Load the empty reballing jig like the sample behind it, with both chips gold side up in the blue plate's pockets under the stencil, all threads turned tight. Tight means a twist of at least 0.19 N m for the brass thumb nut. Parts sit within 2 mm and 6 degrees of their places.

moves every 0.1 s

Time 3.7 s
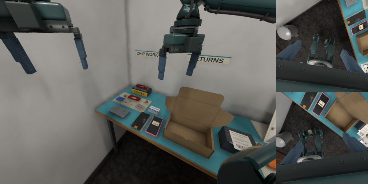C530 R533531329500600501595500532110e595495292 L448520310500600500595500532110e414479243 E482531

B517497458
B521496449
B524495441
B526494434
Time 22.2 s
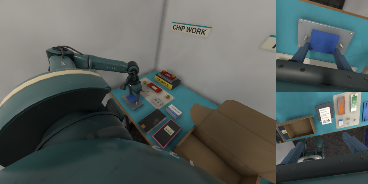C544 R607526232500600501562500422110e592490161 L493618358501600498439502579068e422541340 E552544

L499504501
L499506501499500501500
L499506500
L500506500
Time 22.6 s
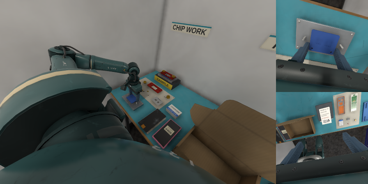C544 R607526232500600501562500422110e592490161 L493620358499600497439502579068e424541341 E552544

L500505500
L501505500
L501505500
L500506500
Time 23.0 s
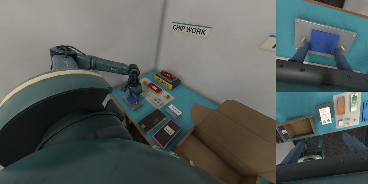C544 R607526232500600501562500422110e592490161 L493622358499600497439502579068e424541342 E552544

hold
L500500500
hold
hold
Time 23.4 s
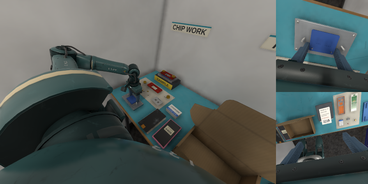C544 R607526232500600500562500422110e592490161 L493622358499600497439502579068e424541341 E552544

hold
hold
hold
L500501500500500500510
L500501500500500500508
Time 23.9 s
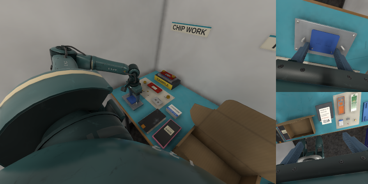C544 R607526232500600501562500422110e592490161 L493622358499600497439502579073e424541342 E552544

hold
hold
L500499501
L502493504499501500500
L505489508500507500460
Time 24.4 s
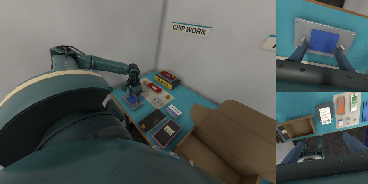C544 R607526232500600500562500422110e592490161 L493621359499600496440502580076e424541342 E552544

L510491513500520499460
L512496517500532499460
L514498520500539499463
L514499520500541499500
